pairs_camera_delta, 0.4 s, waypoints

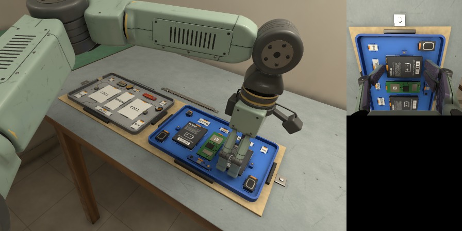R 142 85 492, -7 78 62, -56 49 -67, 93. Camera 381, 7 -78 -62

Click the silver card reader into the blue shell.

position x=+1 y=-13 z=-12 rotation rx=-0.2 ry=-0.3 rz=-0.4 grip=-6
